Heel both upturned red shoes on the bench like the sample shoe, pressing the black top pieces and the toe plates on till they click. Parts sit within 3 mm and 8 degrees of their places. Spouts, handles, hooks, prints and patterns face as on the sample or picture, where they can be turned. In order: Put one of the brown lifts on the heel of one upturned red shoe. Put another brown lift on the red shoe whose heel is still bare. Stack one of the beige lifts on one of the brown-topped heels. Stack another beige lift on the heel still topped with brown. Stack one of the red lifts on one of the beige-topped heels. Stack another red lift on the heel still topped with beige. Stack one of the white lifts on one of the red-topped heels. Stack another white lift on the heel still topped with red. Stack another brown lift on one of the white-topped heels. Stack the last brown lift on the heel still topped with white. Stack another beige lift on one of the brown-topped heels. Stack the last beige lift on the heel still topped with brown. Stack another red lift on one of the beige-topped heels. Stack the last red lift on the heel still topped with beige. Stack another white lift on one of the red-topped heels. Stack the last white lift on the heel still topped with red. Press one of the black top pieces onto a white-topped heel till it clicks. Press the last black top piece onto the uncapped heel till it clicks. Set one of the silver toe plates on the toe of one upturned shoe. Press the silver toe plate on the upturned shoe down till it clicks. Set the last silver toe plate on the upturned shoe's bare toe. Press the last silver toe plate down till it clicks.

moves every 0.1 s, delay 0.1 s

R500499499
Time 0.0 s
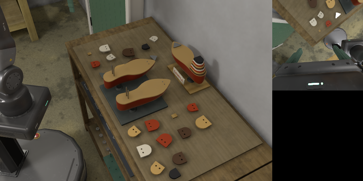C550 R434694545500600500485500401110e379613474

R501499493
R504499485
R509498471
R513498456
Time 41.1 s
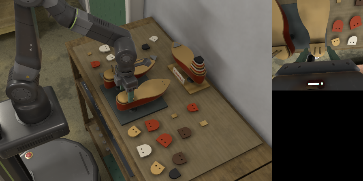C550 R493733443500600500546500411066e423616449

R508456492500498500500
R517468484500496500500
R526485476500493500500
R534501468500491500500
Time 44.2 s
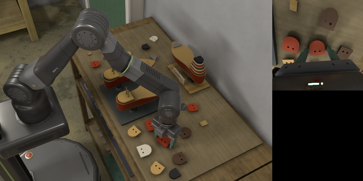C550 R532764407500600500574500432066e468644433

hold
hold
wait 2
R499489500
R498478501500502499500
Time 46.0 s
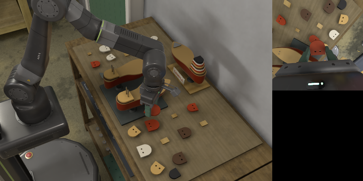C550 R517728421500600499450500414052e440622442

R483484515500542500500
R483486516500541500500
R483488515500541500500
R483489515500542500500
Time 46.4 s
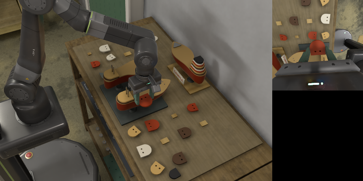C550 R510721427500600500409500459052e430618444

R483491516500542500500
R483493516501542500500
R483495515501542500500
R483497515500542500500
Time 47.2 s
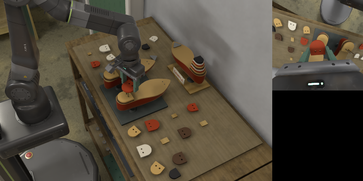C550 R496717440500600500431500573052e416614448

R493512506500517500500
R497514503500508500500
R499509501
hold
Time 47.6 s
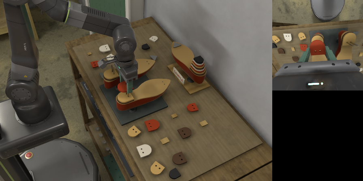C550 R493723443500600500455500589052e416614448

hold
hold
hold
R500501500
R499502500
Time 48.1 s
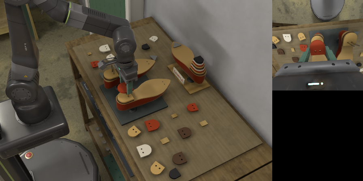C550 R493723443500600500455500589052e416614448

R499504500
R499504500
R500505500
R499505500
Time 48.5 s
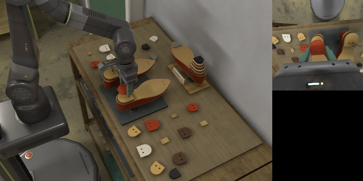C550 R493725443500600500455500589052e417614448

hold
hold
hold
R499502500
R500509500
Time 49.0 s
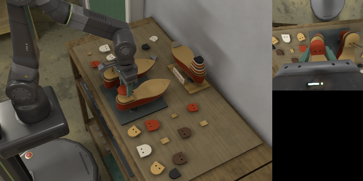C550 R493726443500600500455500589052e417614449

R500516500
R499518500
R499516500
R499511501
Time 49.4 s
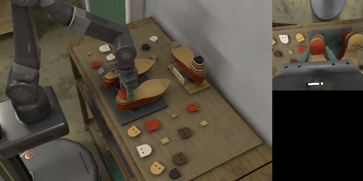C550 R493732443500600500455500589052e421615449

R499506500500500500511
hold
R499500500
hold
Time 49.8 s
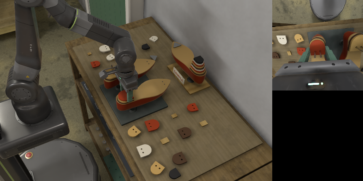C550 R493735443500600500455500589052e423616449

hold
hold
hold
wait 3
R500496500
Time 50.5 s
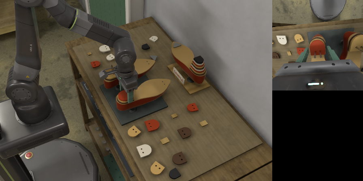C550 R493735443500600500455500589063e423616449

R500487500
R500475499
R502462497
R509459493500502500504
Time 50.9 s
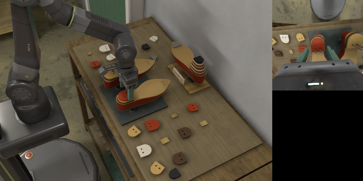C550 R494728443500600500455500589063e420615449

R520470486500503500500
R530488479500504500500
R537508475500505500500
R537523475500506500500
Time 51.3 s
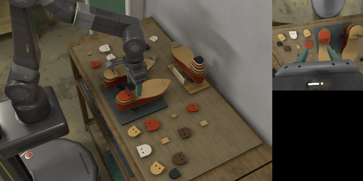C550 R503718436500600500459500591067e421615447

R532535478500505500500
R525543482500504500500
R519548486500503500500
R514550490500502499500
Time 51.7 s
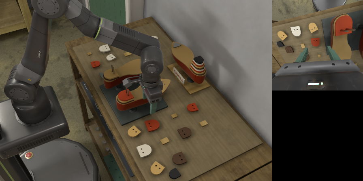C550 R517734427499600500466499594067e440623444

R508550494
R503544497
R500531500
R498518501
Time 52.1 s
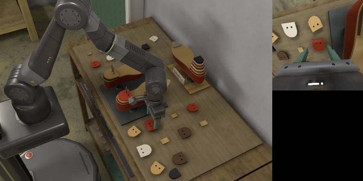C550 R520754424500600501467499594067e455631443

R498507501
R499501500
hold
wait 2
R498502501
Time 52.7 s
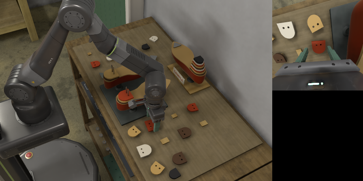C550 R520758424500600500467500594067e457633443

R496510502500501500500
R495516502
R496513502
R498507501499500500474
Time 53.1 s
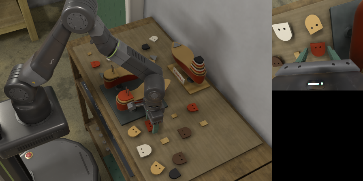C550 R519763425500600500468499595067e459635443

hold
hold
hold
R498499500
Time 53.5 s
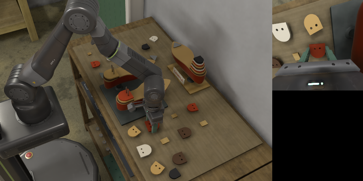C550 R519764425500600500468500595052e460636443

hold
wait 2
R499489500
R499476501
R497458502500497500500
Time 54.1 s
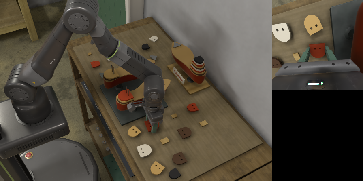C550 R519762425500600500468500595052e459635443

R495445504500493500500
R492438508500486500500
R489438513500478500500
R486444517500469500500
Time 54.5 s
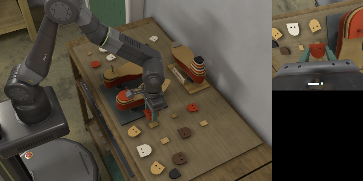C550 R518741427500600500457500590052e446626444

R483453520500463500500
R481464522500460501500
R480474522500458501500
R480484522501458501500
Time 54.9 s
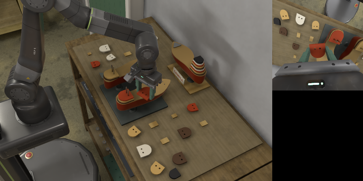C550 R511720435500600499418501557052e430618447

R480490523501458500500
R480494523500457500500
R480496523500457500500
R480497522500458500500
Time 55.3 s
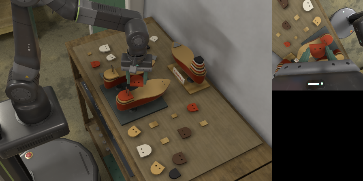C550 R503715445500600500400500497052e420615449

R481498522500458500500
R481499522500458501500
R480500523500458501500
R480501523501457500500
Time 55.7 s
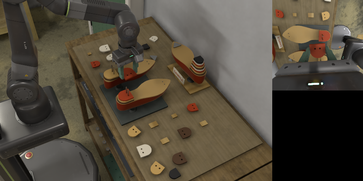C550 R494715454500600499421500438052e412613450

R480501522501457500500
R481502522500458500500
R481502522500458500500
R480503522500458501500
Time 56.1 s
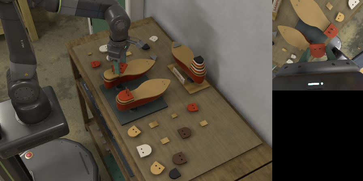C550 R486715464500600500474500404052e406612450

R481505521500459501500
R484508519501465500500
R488512514501473500500
R493514508500484500500
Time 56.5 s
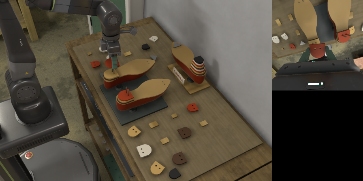C550 R478718473500600500532500405052e402612451

R497515503500493500500
R499510501
hold
hold
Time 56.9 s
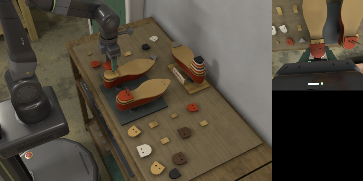C550 R477723475500600500546500411052e404612452

hold
hold
R500501500
R500503500
R499505499
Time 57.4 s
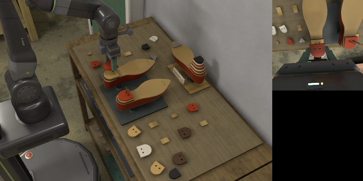C550 R477724475500600500546500411052e404612452

R499506499
R500505500
hold
hold
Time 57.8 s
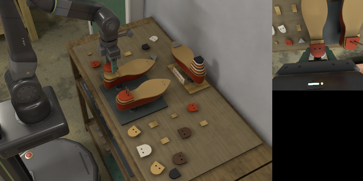C550 R477726475500600500546500411052e406612453

hold
R499502500
R499509500
R500516500
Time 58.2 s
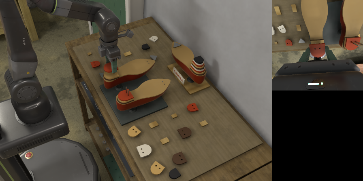C550 R476727475500600500546500411052e406612453

R500519500
R500517499
R499511499
R499505500500500500511
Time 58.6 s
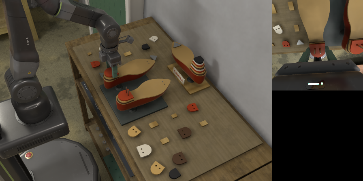C550 R477734475500600500546500411052e411613456

hold
hold
hold
hold
